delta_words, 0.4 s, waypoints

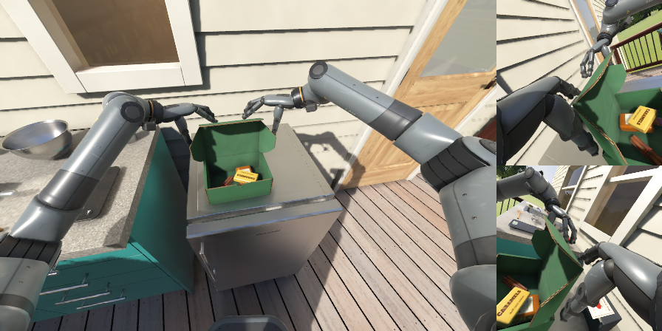R 41 330 542, -45 89 -3, -83 -41 37, 96, tips 16 -13 122, 29 104 124, 6 107 125, -18 107 121. L -155 331 498, 41 90 16, -61 40 -68, 96, tips 17 13 122, 29 -102 125, 6 -107 125, -18 -107 121. Base. Head -1 45. Camera 541, 0 70 71, 100 0 0

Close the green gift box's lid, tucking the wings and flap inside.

R right 0t500500500i501502500m500500500r499501500 L right 1 down 3 tipaway 0t500500500i500495498m500500500r500500500 B500500500
